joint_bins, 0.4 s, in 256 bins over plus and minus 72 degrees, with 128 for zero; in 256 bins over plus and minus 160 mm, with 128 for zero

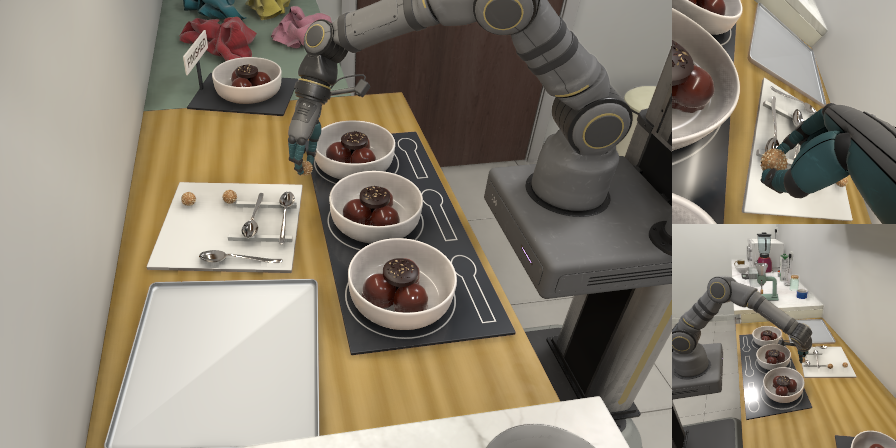R joints 6 35 -24 87 57 66 -105, 533 -90 79, 0 0 -100, 60 80 0, 10, tips 13 24 104, 12 57 105, 5 37 56. Torso joints 489. Base. Camera 623 815 697, -12 -76 -64, -99 16 0

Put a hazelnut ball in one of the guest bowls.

123 107 131 151 115 135 111 0 128 128 128 128 128 128 128 128 128 128 128 128 128
